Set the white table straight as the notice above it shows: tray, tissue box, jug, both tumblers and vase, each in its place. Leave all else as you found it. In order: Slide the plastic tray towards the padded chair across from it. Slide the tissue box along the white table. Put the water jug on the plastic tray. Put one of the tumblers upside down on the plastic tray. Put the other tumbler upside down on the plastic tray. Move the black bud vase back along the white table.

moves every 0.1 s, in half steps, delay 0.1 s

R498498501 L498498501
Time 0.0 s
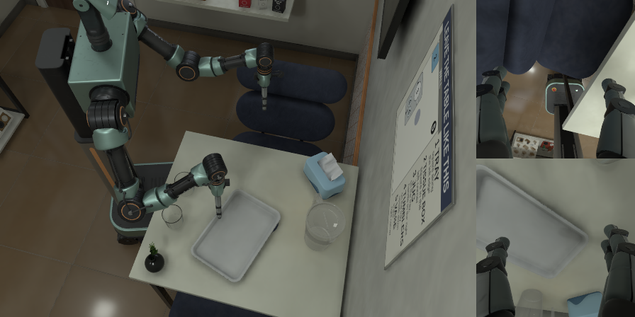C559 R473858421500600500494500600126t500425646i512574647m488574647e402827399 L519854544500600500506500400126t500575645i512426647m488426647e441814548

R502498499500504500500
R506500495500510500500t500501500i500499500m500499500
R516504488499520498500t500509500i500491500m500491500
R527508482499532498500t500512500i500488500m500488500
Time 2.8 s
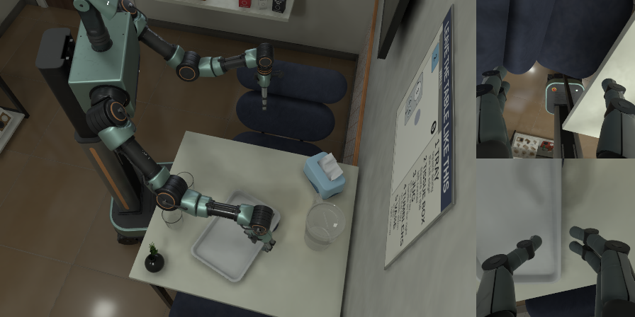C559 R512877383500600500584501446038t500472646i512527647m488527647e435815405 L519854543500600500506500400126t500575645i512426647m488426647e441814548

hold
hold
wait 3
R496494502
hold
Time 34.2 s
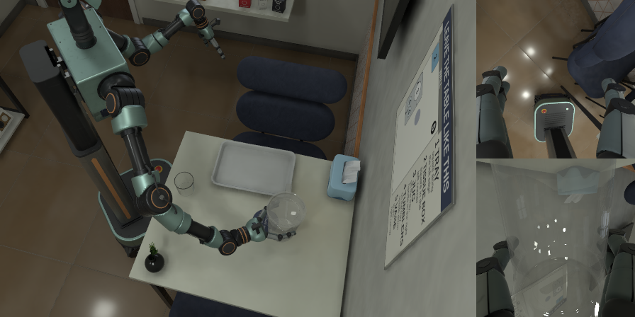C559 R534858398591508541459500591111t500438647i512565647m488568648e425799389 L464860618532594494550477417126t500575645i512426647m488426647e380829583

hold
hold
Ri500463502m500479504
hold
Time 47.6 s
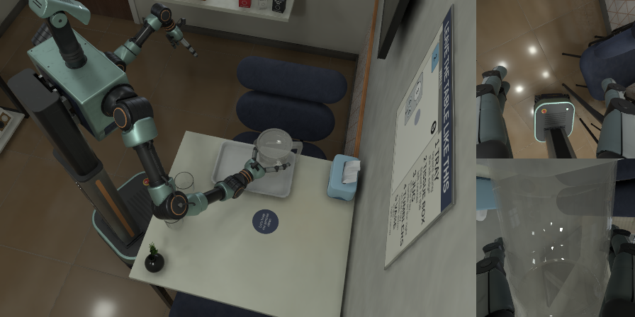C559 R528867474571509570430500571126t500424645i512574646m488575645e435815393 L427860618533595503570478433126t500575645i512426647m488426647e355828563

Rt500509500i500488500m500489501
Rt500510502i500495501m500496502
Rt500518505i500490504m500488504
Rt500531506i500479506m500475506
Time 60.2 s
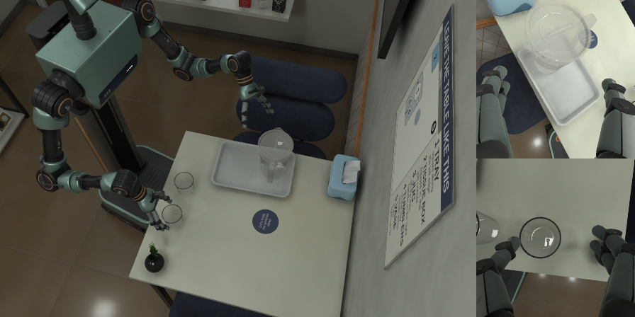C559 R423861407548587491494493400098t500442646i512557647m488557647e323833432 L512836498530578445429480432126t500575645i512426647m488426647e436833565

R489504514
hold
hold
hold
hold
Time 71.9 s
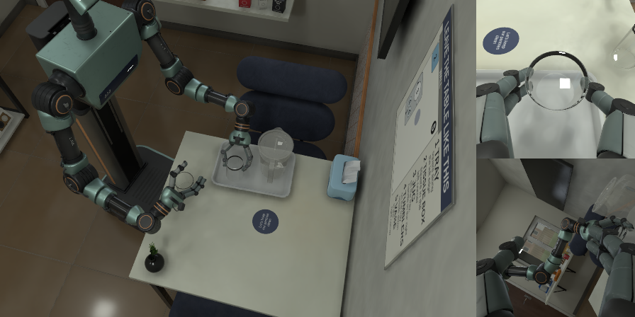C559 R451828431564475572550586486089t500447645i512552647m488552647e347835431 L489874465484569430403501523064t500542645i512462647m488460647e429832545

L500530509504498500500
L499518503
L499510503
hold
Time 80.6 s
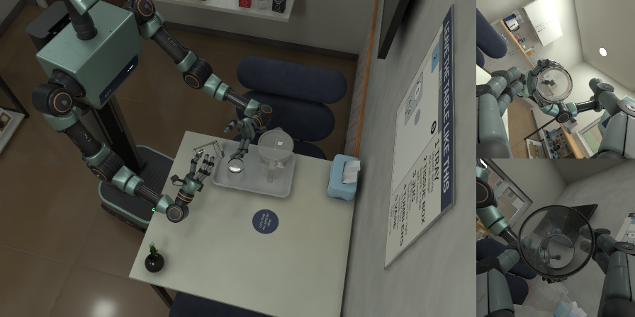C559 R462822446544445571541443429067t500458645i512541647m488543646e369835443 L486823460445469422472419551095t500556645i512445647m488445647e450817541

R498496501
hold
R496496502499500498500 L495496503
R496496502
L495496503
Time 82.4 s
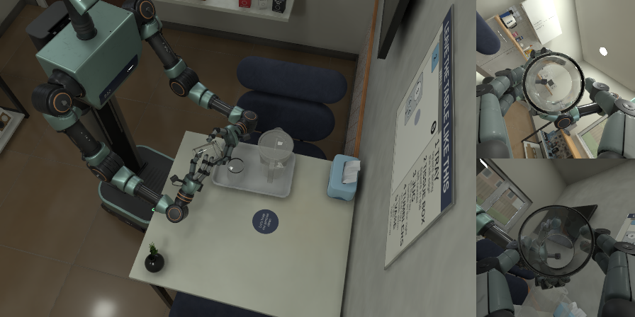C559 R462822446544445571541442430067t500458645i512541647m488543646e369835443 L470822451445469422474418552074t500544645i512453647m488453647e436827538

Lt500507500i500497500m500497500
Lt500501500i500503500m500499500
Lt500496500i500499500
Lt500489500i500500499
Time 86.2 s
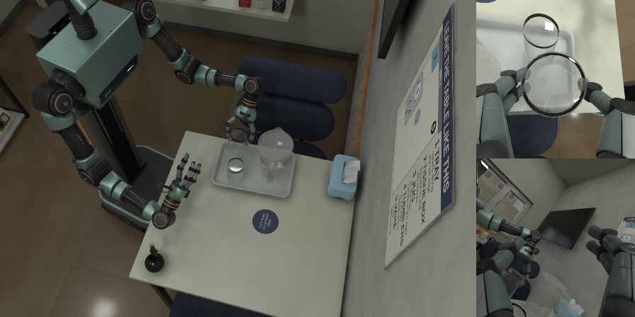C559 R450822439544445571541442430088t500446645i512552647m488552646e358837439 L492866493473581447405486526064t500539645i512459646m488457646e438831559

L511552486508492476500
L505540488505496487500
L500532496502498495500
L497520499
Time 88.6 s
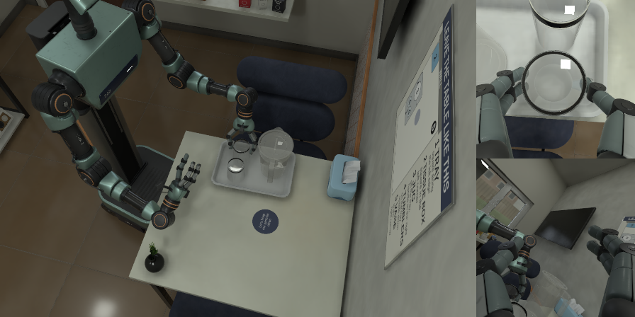C559 R449822439544446572542442430091t500445645i512553647m488554647e358837439 L495879490489586451402499521079t500547645i512452647m488450647e430834556

R455514513460504518500 L501458511m500501500
R438528519444506527500 L501440515m500502500
R428544522435508532500 L500428518
R427556520434510533500 L502432517
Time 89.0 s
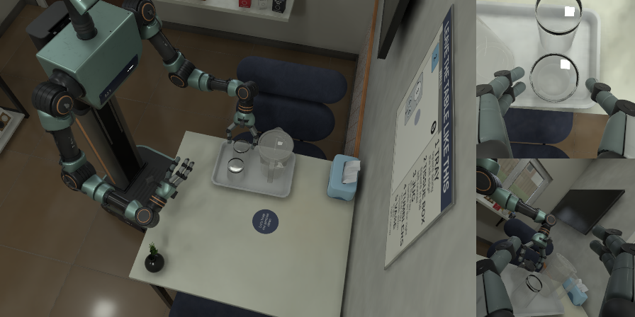C559 R440828442553479582550429450099t500442645i512557647m488557647e343837435 L495870493489586451402500521084t500551645i512450647m488449647e432834557

R433566513433512531500 L502454513
R434576506431514527500 L502476508
R437580489431514523500
R439582474429512519500 L501496502
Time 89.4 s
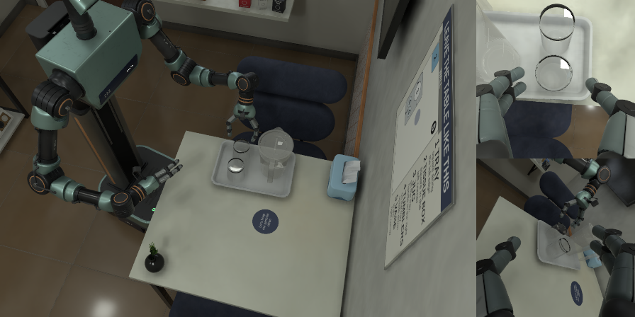C559 R426844444559531574563424481099t500442645i512557647m488557647e318829427 L496862495489586451402500521084t500551645i512450647m488450647e434833559

R440582456427510514500
R443580439424508508500
R446572422424504504500
R452564410424500499500
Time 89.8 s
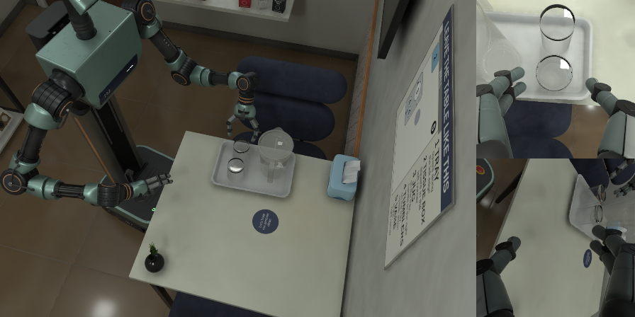C559 R414862432559568543569429517099t500442645i512557647m488557647e302816421 L496862495489586451402499521084t500551645i512450647m488450647e434833559

R457552399425496497500
R461544388425492497500
R466534381425488497500
R472524380426484498500
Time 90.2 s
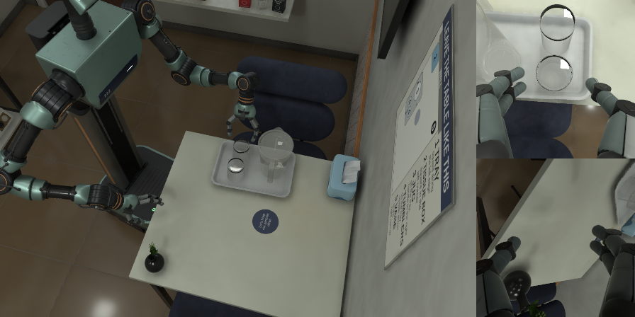C559 R405873409560580505566447554099t500442645i512557647m488557647e295804414 L496862495489586451402499521084t500551645i512450647m488450647e435833559

R476514378426480498500
R480504378428480499500
R487496391437482499500
R490492407449484500500
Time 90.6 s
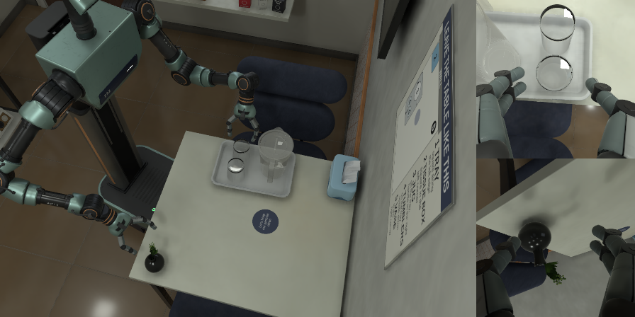C559 R401876384563573474554482582099t500442645i512557647m488557647e294798410 L496862495489586451402499521084t500551645i512450647m488450647e435833559

R494492438465490501500
R498494470482496500500
hold
R497496499
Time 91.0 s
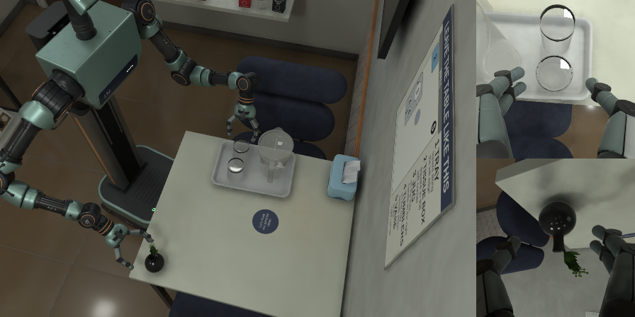C559 R400875372565567464548500588099t500442645i512557647m488557647e294797410 L496862495489586451402499521084t500551645i512450647m488450647e434833559

hold
hold
hold
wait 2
L501500502
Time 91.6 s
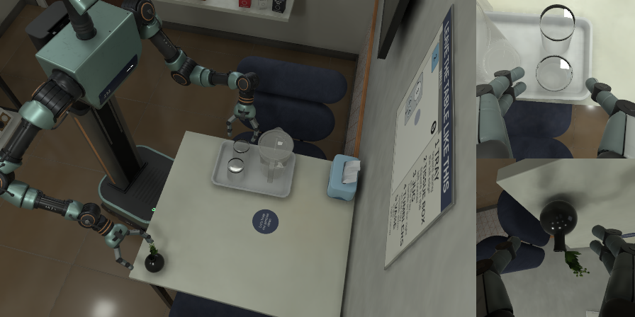C559 R400875372565567464549500587099t500442645i512557647m488557647e294797409 L496862495489586451402499521084t500551645i512450647m488450647e434833559

hold
hold
hold
R503502501
R508510498498500501500
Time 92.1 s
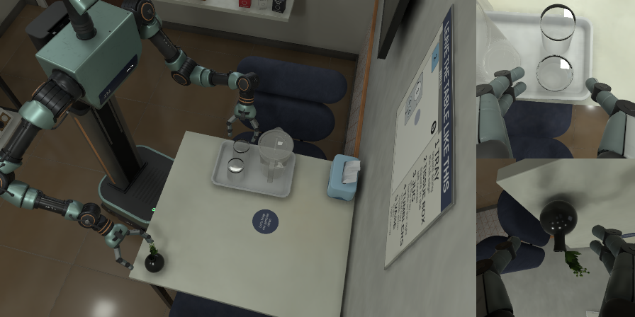C559 R400875372565567464549500587099t500442645i512557647m488557647e294797409 L496862495489586451402499521084t500551645i512450647m488450647e435833559

R517522494 L499498503
R527534491
R532540489
R536542487t500508500i500496500m500496500
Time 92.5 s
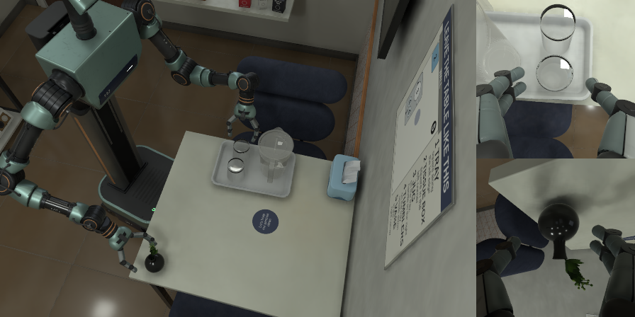C559 R404879370565567463549501587099t500442645i512557647m488557647e297809417 L496862495489586451402500521084t500551645i512450647m488450647e435833559

R530536488t500509500i500495500m500495500
R521528492t500507500i500495500m500495500 L499498503
R511516495t500501500i500495500m500495500
R505506497i500495500m500495500
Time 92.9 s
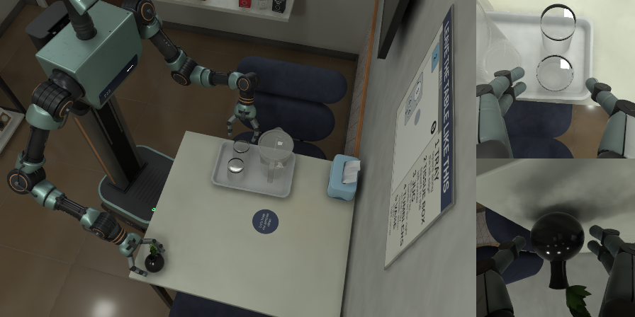C559 R410888368565567463549500587087t500449645i512553647m488553647e306821424 L496862495489586451402499521084t500551645i512450647m488450647e435833559

Rt500500501
Rt500498500i500499500m500499500
Rt500507500i500494500m500494500
R498498501t500502500i500497500m500496500
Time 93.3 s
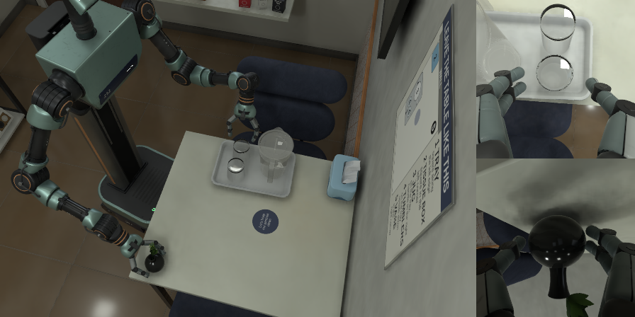C559 R411889367565567463549501587083t500448646i512549647m488549646e308823425 L496862495489586451402500521084t500551645i512450647m488450647e435833559

Rt500510500i500489500m500489500
Rt500509500i500489500m500489500
Rt500509500i500495500m500501500
Rt500499500i500498500m500497500
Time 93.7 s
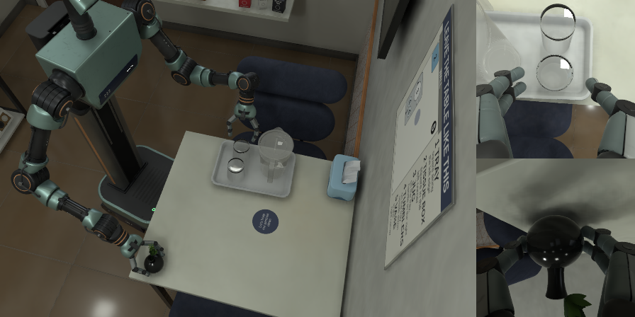C559 R411889367565567463549501587068t500456646i512540647m488542647e308823425 L496862495489586451402499521084t500551645i512450647m488450647e435833559

Rt500514498i500488498m500486498
Rt500527494i500476495m500474495
Rt500535491i500472494m500471494
hold
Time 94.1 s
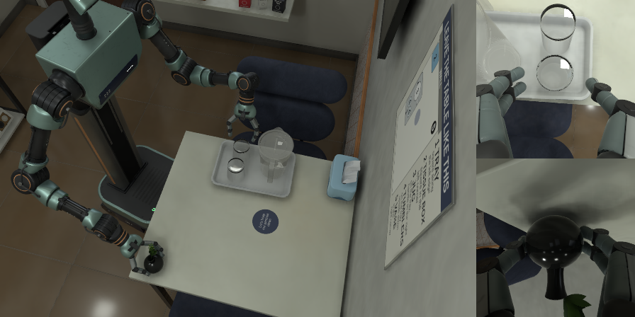C559 R411889367565567463549501587065t500457645i512539646m488540646e308823425 L496862495489586451402499521084t500551645i512450647m488450647e435833559

Rt500537490i500470493m500468493
hold
hold
R499490503
R499480503
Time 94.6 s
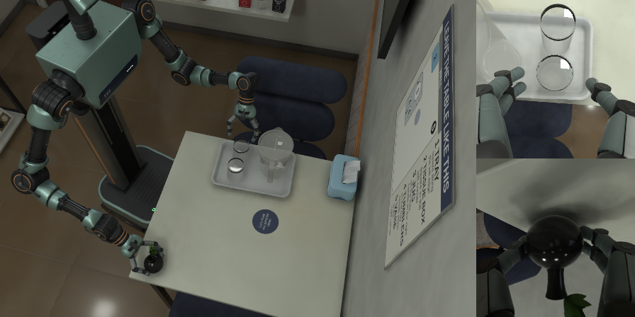C559 R411889367565567463549501587065t500457645i512538646m488539646e308823425 L496862495489586451402499521084t500551645i512450647m488450647e435833559

R498470501
R499466503
R499470503
R499476503
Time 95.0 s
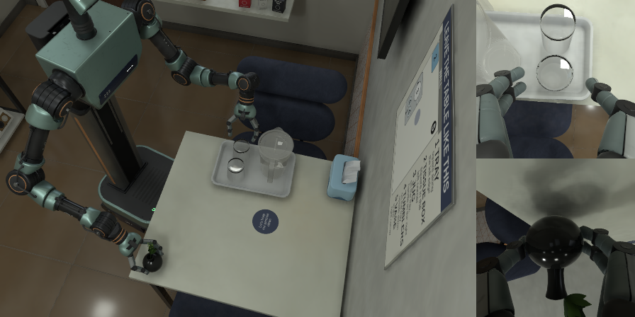C559 R411883367565567463549501587065t500457645i512538646m488539646e305820422 L496862495489586451402499521084t500551645i512450647m488450647e435833559

hold
R498492501
hold
hold
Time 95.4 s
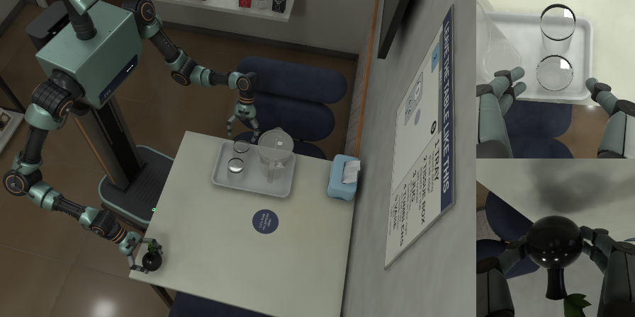C559 R411881367565567463549501587065t500457645i512538646m488539646e304818420 L496862495489586451402499521084t500551645i512450647m488450647e435833559

R499498503
B502495508
B506488521
B511478537
B515470550
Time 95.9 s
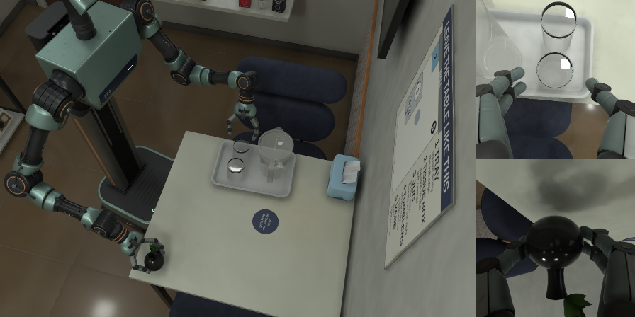C559 R415881367566567465546501589065t500457645i512538646m488539646e307818417 L496862497490586450402500519084t500551645i512450647m488450647e434833559

B517464560
B520460569
B522459573
B523457575
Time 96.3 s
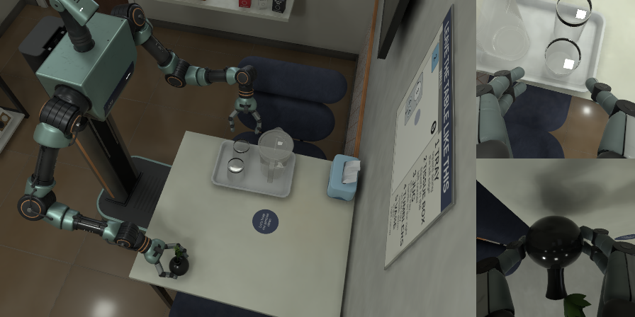C559 R440882362571567477531501595065t500457645i512538646m488539646e326818394 L499862504498586450400499502084t500551645i512450647m488450647e427833555

B522458574
B519463566
R497494504500500500500 B517467558
B513474545
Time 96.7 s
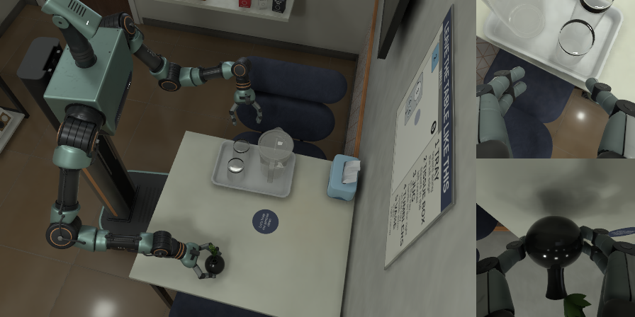C559 R477882365574567494508500600065t500457645i512538646m488539646e360818368 L501862516510587451402499479084t500551645i512450647m488450647e417833549

B508483530
B504491516
B501496509
B500494516
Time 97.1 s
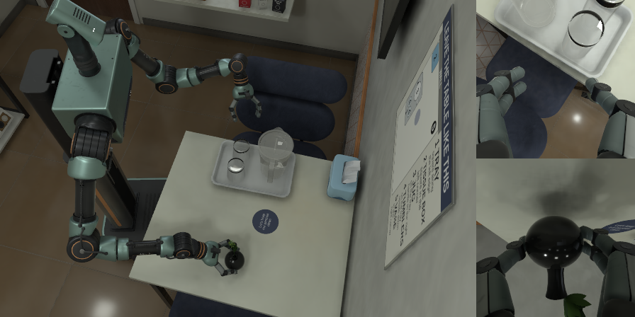C559 R488882368574567499501500600065t500457645i512538646m488539646e369818363 L501862520514587452404499472084t500551645i512450647m488450647e415833548

B500489531
B501483545
B502478557
R499500498 B502474567
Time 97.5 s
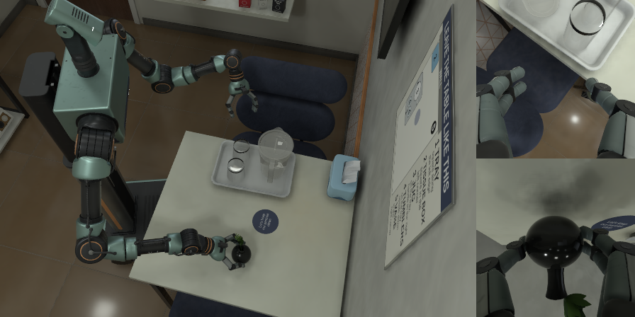C559 R496881375574567505492501600065t500457645i512538646m488539646e378818360 L496862528518586453407499464084t500551645i512450647m488450647e410833547

B503473572
B503472575
B503472575
B502474569
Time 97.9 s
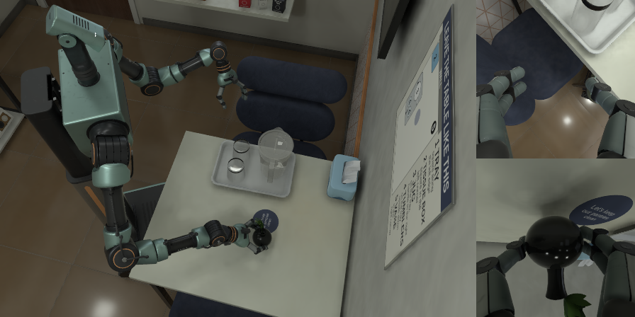C559 R517881393571567520472501596065t500457645i512538646m488539646e404818354 L485862543527586458416500445084t500551645i512450647m488450647e397833544

B502477563
B501481552
B501485541
B501490527
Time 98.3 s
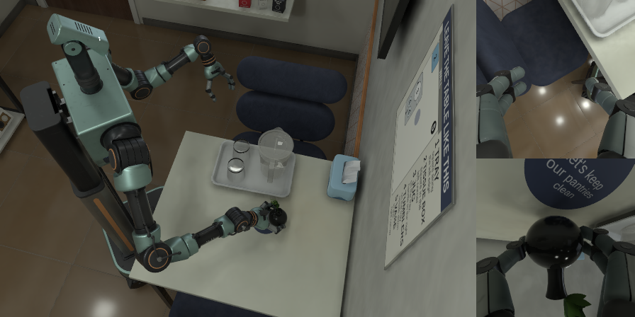C559 R531881412566567533455500589065t500457645i512538646m488539646e427818354 L473862554534586463428500431084t500551645i512450647m488450647e385833539

hold
hold
hold
hold
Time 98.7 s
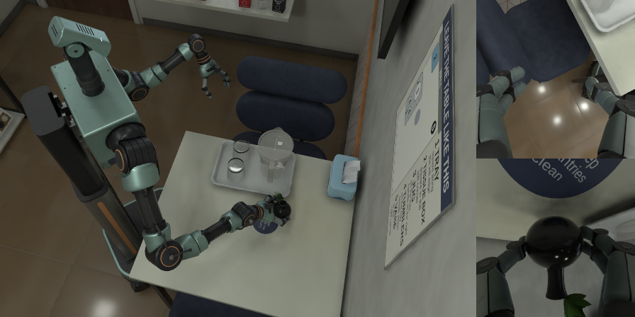C559 R534881418565567536451501587065t500457645i512538646m488539646e433818354 L469862557536586465431499428084t500551645i512450647m488450647e382833538

hold
hold
hold
hold
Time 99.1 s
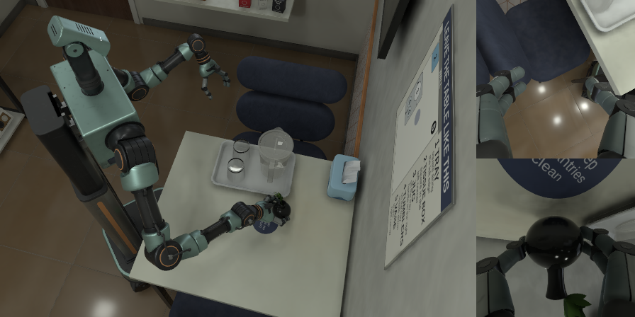C559 R534881418565567536451501587065t500457645i512538646m488539646e433818354 L469862557536586465431499428084t500551645i512450647m488450647e382833538

hold
R502496490500504500500
R508498476500512500500
R519498453499520498500
R528498435499528498500
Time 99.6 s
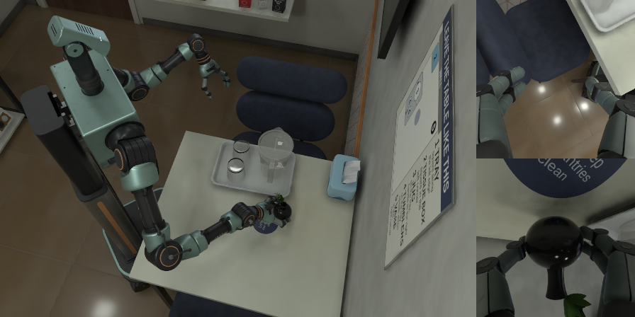C559 R536881414567567533456500590065t500457645i512538646m488539646e434816353 L469862557536586465431499428084t500551645i512450647m488450647e382833538

R535494416500536500500
R536490409500538500500
R538488404499538498500
R538488401499538498500
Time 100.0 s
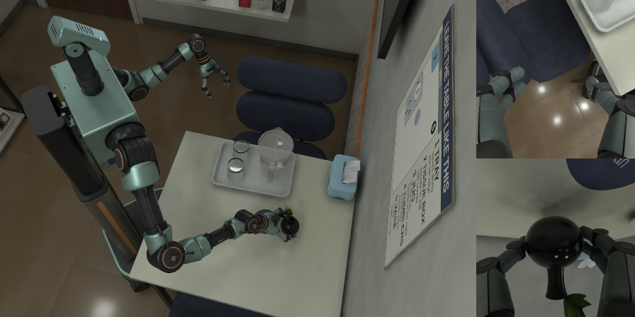C559 R542881399572567518476500597065t500457645i512538646m488539646e437812350 L469862557536586465431499428084t500551645i512450647m488450647e382833538

R536488405500536500500
R534488405500534500500
R534488401499534498500
R532490402499532498500
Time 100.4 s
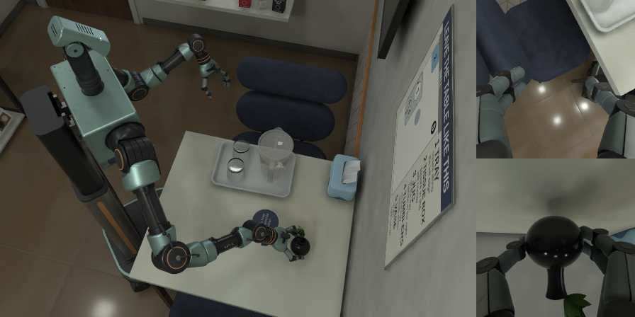C559 R551879378574567498502500600065t500457645i512538646m488539646e442807348 L469862557536586465431499428084t500551645i512450647m488450647e382833538

R532494402500532500500
R534496401500530500500
R534502401498528501500
R533506404497526499500
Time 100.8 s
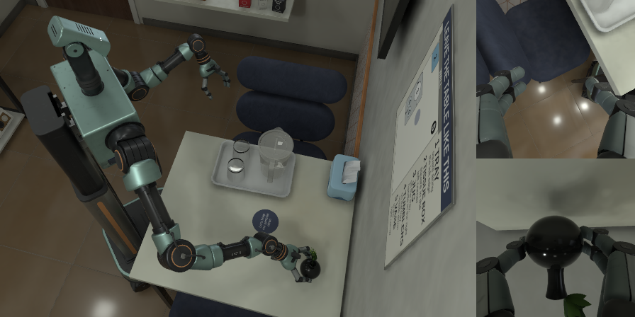C559 R559879356572567482525500597065t500457645i512538646m488539646e447805349 L469862557536586465431500428084t500551645i512450647m488450647e382833538

R532510406499526498500
R530512412499524498500
R525514428500520500500
R519518444500514500500
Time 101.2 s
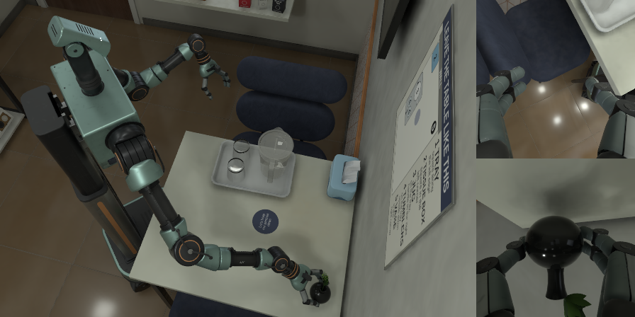C559 R566881336568567468542501591065t500457645i512538646m488539646e453809356 L469862557536586465431500428084t500551645i512450647m488450647e382833538

R513522463497510499500
R506524479
R501520493500502500500
R497514499
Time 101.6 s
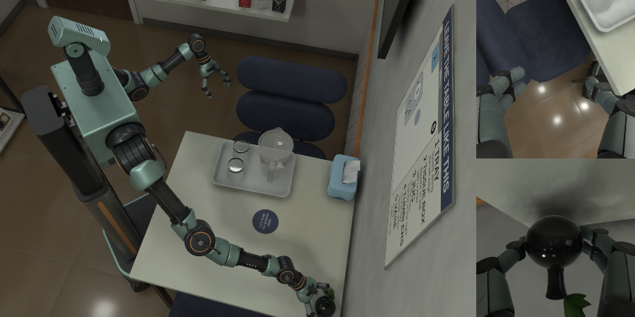C559 R569887326565567463549501587065t500457645i512538646m488539646e463812367 L469862557536587465431500428084t500551645i512450647m488450647e382833538

R496508502
R496502502
hold
hold
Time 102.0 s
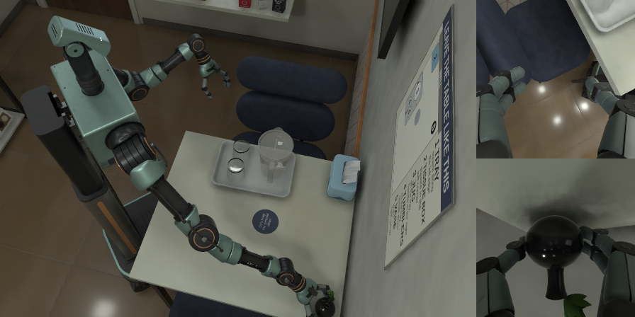C559 R569889326565567463549501587065t500457645i512538646m488539646e464812368 L469862557536586465431500428084t500551645i512450647m488450647e382833538

Rt500529494i500477496m500476496
R496496502t500510499i500492499m500492499
Rt500499500i500501500m500501500
Rt500498500i500502500m500502500
Rt500497500i500503500m500503500
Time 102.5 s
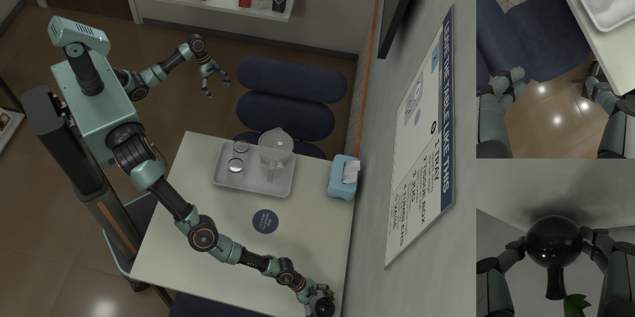C559 R569889326565567463549501587068t500455645i512540646m488541646e464812368 L469862557536586465431499428084t500551645i512450647m488450647e382833538

R496494500t500497500i500504500m500504500
R492490502t500492500i500510500m500509500
R487482506t500495500i500508500m500507500
R477466511t500498500
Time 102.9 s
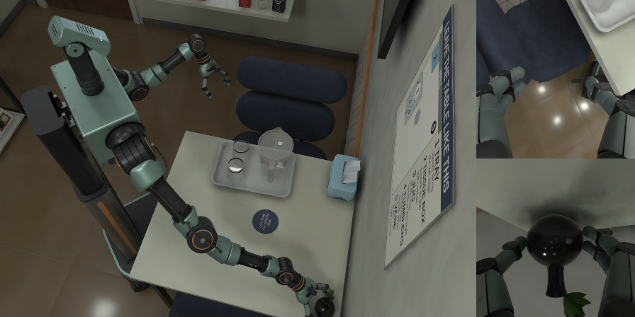C559 R568888327564567463549501587083t500448645i512548647m488549647e461812365 L469862557536586465431499428084t500551645i512450647m488450647e382833538

R467454518
R459444529
R454440543
R459452562501496502500
